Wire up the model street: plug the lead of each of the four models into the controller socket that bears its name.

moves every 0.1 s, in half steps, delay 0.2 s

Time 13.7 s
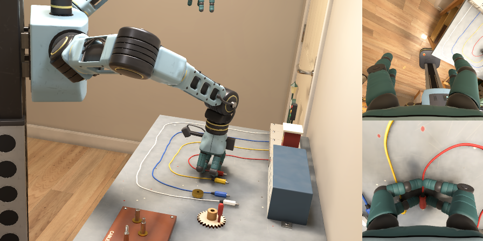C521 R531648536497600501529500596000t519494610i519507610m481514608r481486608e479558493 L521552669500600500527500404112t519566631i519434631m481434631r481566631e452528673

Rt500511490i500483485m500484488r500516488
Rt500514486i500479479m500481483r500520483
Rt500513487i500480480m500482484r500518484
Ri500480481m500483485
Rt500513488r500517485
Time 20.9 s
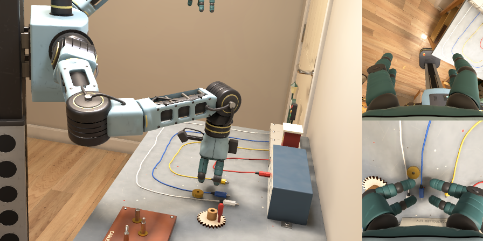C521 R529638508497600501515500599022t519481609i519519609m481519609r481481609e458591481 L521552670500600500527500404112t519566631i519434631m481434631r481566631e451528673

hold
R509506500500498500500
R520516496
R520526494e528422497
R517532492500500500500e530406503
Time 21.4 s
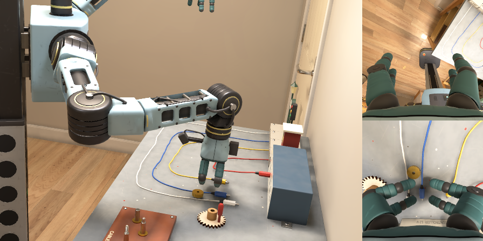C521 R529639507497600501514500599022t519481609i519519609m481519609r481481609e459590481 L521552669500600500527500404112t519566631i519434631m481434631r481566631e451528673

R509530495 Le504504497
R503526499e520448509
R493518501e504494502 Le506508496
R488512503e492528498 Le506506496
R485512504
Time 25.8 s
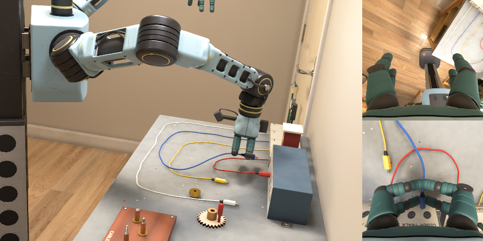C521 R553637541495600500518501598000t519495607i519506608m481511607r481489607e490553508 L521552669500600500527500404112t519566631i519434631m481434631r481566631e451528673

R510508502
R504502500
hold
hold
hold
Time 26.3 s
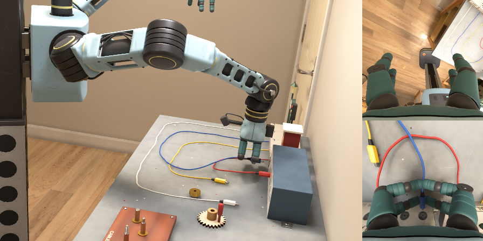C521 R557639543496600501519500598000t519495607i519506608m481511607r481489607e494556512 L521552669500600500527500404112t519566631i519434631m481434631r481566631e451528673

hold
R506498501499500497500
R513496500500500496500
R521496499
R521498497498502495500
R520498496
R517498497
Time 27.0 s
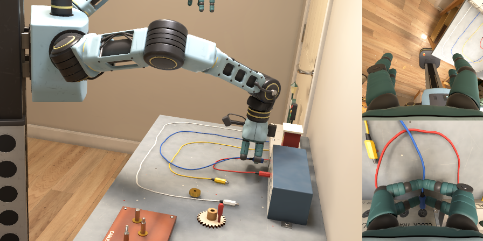C521 R559639542498600501519500598000t519495607i519506608m481511607r481489607e494556513 L521552669500600500527500404112t519566631i519434631m481434631r481566631e451528673

R514498498
R514498498501500498500
R519498498
R521500497
hold
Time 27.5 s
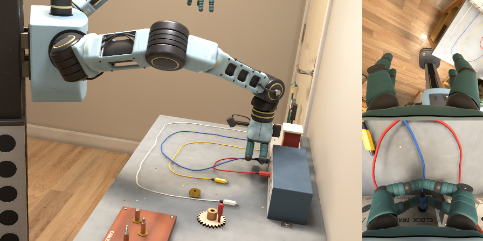C521 R562639542499600500520500598000t519495607i519506608m481511607r481489607e496557515 L521552670500600500527500404112t519566631i519434631m481434631r481566631e451529673

R514500498
hold
hold
hold
R500498500
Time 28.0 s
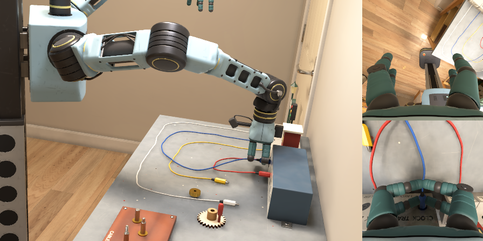C521 R563639541500600500520500598000t519495607i519506608m481511607r481488608e497558516 L521552670500600500527500404112t519566631i519434631m481434631r481566631e452529673

R493498501
R490498502
hold
hold
hold
hold
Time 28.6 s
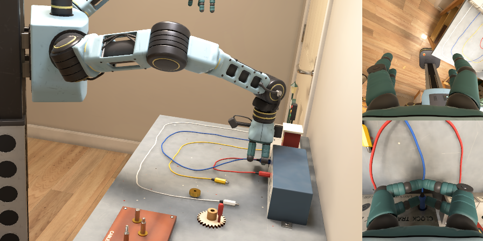C521 R563639542500600500520500598000t519495607i519506608m481511607r481488608e496557515 L522552669500600500527500404112t519566631i519434631m481434631r481566631e452529673

hold
R497498501t500509492i500485486m500484487r500517486
Rt500501497i500494494m500492494r500509494
Rt500491501i500507500m500502500r500498500
R497498501t500488501i500511501m500506501r500494501
Rt500488502i500513502m500507501r500494501
Rt500494501i500508501m500506501r500495501
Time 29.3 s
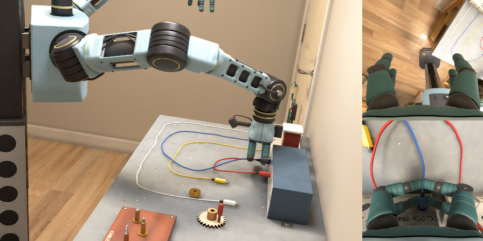C521 R563639541499600500520500598000t519493607i519506607m481512608r481488608e496557515 L521552669500600500527500404112t519566631i519434631m481434631r481566631e451528673

Ri500503501m500503501r500498501
Rm500500501
R496492500t500499500i500502500m500501500r500499500
R491480496i500502500
R479468484
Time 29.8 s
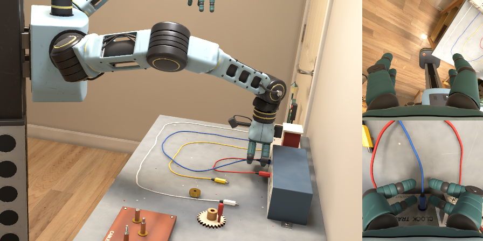C521 R563639541499600500520500598019t519482609i519517609m481518609r481482609e496557515 L521552669500600500527500404112t519566631i519434631m481434631r481566631e451528673

R464460468
R448460445
R432466424499500502500
R422476411
R416486401
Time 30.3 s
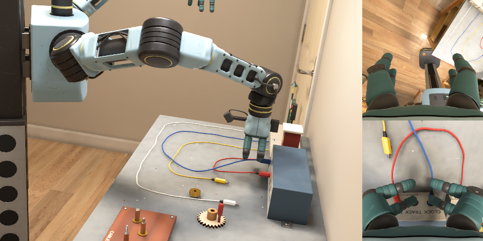C521 R558633536500600500520500598022t519481609i519519609m481519609r481481609e491554509 L521552669500600500527500404112t519566631i519434631m481434631r481566631e451528673

R418496398
R417504395500502504500
R421510399
R427516402
R440522415
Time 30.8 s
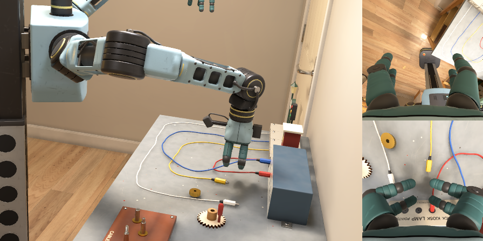C521 R542631516499600501520499598022t519481609i519519609m481519609r481481609e474558490 L521552669500600500527500404112t519566631i519434631m481434631r481566631e452529673

R453530430498500504500e448664478
R471532449
R485532466
R496524480
R499514488
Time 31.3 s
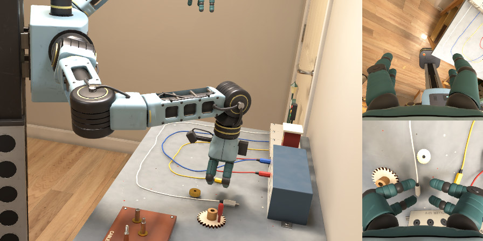C521 R533636500498600502520499598022t519481609i519519609m481519609r481481609e460586481 L521552669500600500527500404112t519566631i519434631m481434631r481566631e452529673

R498506495
hold
R497500501500500500500
R497498501
hold
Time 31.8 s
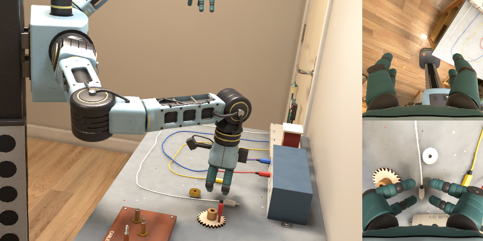C521 R533639498497600501521500598022t519481609i519519609m481519609r481481609e460588481 L521552669500600500527500404112t519566631i519434631m481434631r481566631e452529673

hold
R501512498
R507526494e510492502
R507540494e511508505
R504544495e508520506
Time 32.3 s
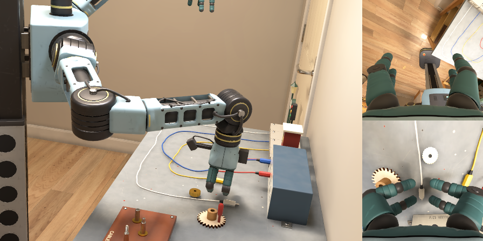C521 R534640498497600501520500598022t519481609i519519609m481519609r481481609e460588481 L521552669500600500527500404112t519566631i519434631m481434631r481566631e452529673

R500540500
R497530501
hold
R497508501
hold
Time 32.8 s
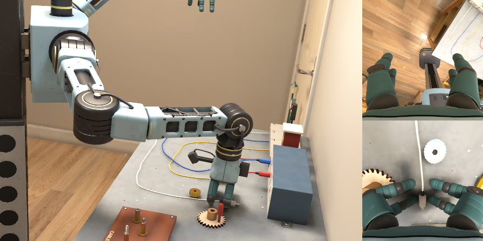C521 R535647498497600501521500598022t519481609i519519609m481519609r481481609e462590482 L521552669500600500527500404112t519566631i519434631m481434631r481566631e452529673

Rt500505500i500495500m500496501r500504501
R496502500m500496501r500504501
Rt500505500i500495500m500496501r500504501
Rt500505500i500495500m500496501r500504501
Rt500505500i500495500m500496501r500504501
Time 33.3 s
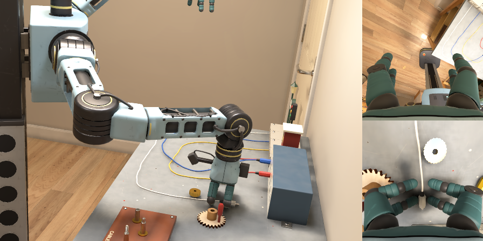C521 R535648498497600501521500598014t519485609i519516609m481516608r481485608e462590482 L521552669500600500527500404112t519566631i519434631m481434631r481566631e452529673

Rt500505500i500495500m500496501r500504501
Rt500505500i500495500m500501501r500499501
Rt500505500i500495500
Rt500504500i500495500
Rt500501499i500498498m500497499r500502499
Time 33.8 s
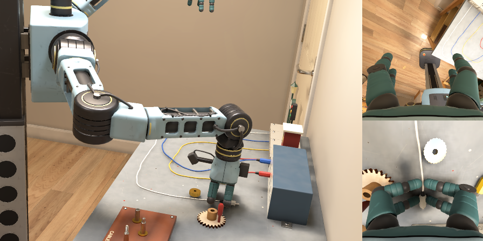C521 R535648498498600501521500598000t519493609i519508609m481513609r481487609e461590482 L521552669500600500527500404112t519566631i519434631m481434631r481566631e452529673

Rt500506495i500491492m500489494r500511494
Rt500510490i500484485m500482487r500518487
Rt500512489i500481482m500480483r500520483
Ri500482483
hold
hold
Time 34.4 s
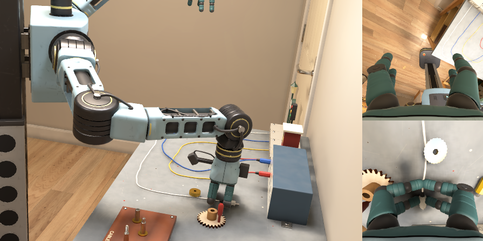C521 R535648498497600501521500598000t519495607i519506608m481511608r481489608e461590482 L521552669500600500527500404112t519566631i519434631m481434631r481566631e452529673

R495492502
R496480503
R497460505502500501500
R501438512
R511420529504500500500
R522416548507498499500
R539440569510498498500
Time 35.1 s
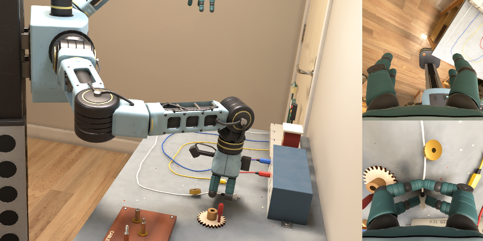C521 R536640499497600502520499598000t519495607i519506608m481511608r481489608e463588482 L521552669500600500527500404112t519566631i519434631m481434631r481566631e452529673

R553474580510498498500
R558510574510498498500
R558528556508498497500
R547532531508498497500
R535526514
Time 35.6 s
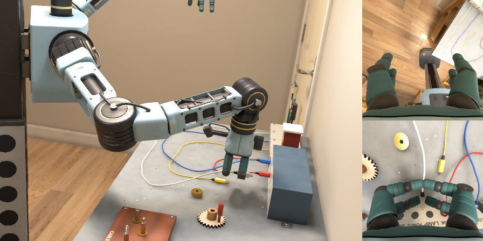C521 R546636512497600508520493598000t519495607i519506608m481511608r481489608e474598490 L522552669500600500527500404112t519566631i519434631m481434631r481566631e452529673

R522516504504500497500
hold
hold
R500498500
hold
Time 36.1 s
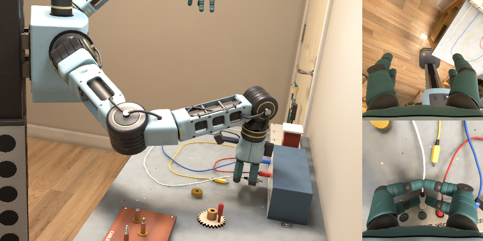C521 R551639514498599511519490598000t519495607i519506608m481511608r481489608e478601494 L521552669500600500527500404112t519566631i519434631m481434631r481566631e452529673

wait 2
R505498498501502498500
R513498495499502497500
R520498496500502496500
R521496497498502495500
R519498498
R517498497
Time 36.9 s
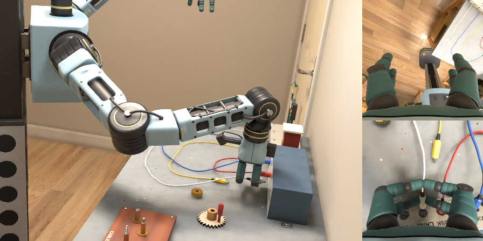C521 R554639513500599511520489597000t519495607i519506608m481511608r481489608e480601496 L521552669500600500527500404112t519566631i519434631m481434631r481566631e452529673

R514498498
R515498496
R517498497
R520500496
R520500496
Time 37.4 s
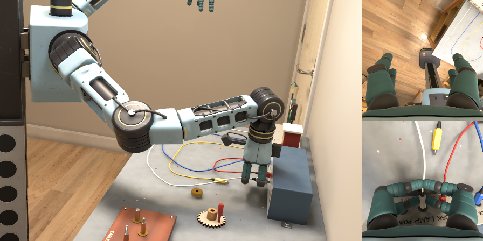C521 R556639512501599510520490597000t519495607i519506608m481511608r481489608e481601497 L521552670500600500527500404112t519566631i519434631m481434631r481566631e452529673

hold
hold
R508498497
hold
hold
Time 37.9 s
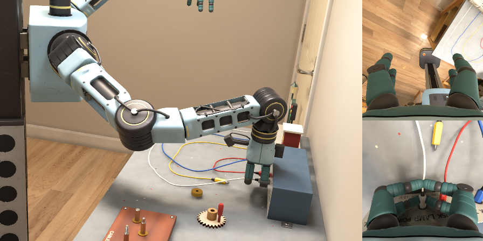C521 R558639512501600510520490597000t519495607i519506608m481511608r481489608e483601499 L521552670500600500527500404112t519566631i519434631m481434631r481566631e452529673

R500498500
R493498501
R491498500
hold
hold
hold
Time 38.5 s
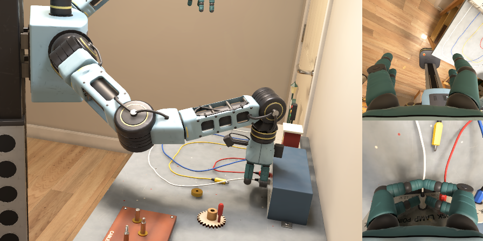C521 R558639512502599510520490597000t519495607i519506608m481511608r481489608e482601498 L522552669500600500527500404112t519566631i519434631m481434631r481566631e452529673

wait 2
R497498501t500509492i500485486m500483486r500517486
Rt500501496i500494493m500491493r500509493
Rt500491501i500506500m500502500r500498500
Rt500488502i500511501m500506501r500494501
Rt500488503i500513502m500506501r500494501
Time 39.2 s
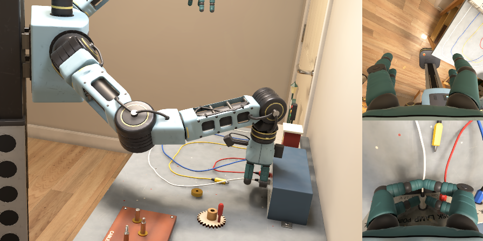C521 R557639512501599510520490597000t519495607i519506608m481511608r481489608e482600498 L521552669500600500527500404112t519566631i519434631m481434631r481566631e451529673

R497498501t500493501i500509502m500506501r500494501
Rt500498501i500504501m500503501r500498501
Rm500501500
Rt500501500m500499500r500501500
R497496501t500499500i500501500m500501500r500499500
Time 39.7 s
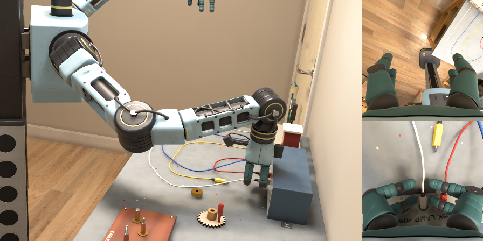C521 R557639512501599510520490597020t519482610i519518609m481518609r481482609e482600498 L521552669500600500527500404112t519566631i519434631m481434631r481566631e452529673

R492484503
R484472506
R465460514500502500500
R443456524497502501500e467476462
R414464537496504503500e449468448
R392476547494506504500e437458440
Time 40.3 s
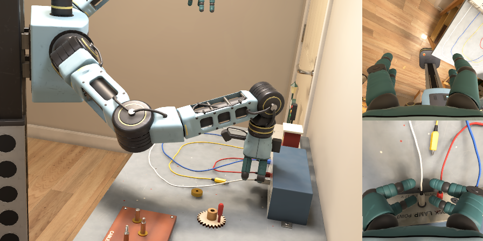C521 R555635513502599510521490597021t519481610i519519609m481519609r481481609e481600497 L521552669500600500527500404112t519566631i519434631m481434631r481566631e452529673

R383494552493508506500e436454444
R388508551492508507500
R406522546494508508500
R428532537494506508500
R456534524495506506500
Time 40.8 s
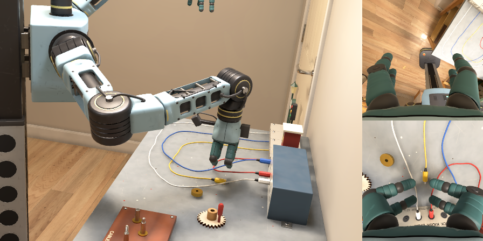C521 R535632522500600504525496597021t519481610i519519609m481519609r481481609e469592485 L521552669500600500527500404112t519566631i519434631m481434631r481566631e452529673

R482532511496504505500
R496522505
R501512503499502502500
R499504502
hold
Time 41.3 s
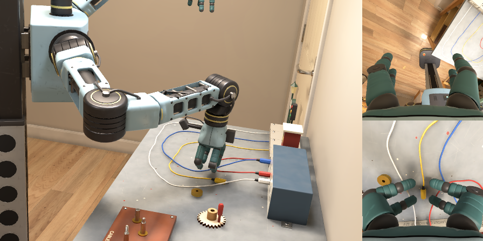C521 R529638525497600501529500596021t519481610i519519609m481519609r481481609e466589483 L521552669500600500527500404112t519566631i519434631m481434631r481566631e452529673

hold
R503506499
R509514500
R512526499
R512534499500498500500
R509536500
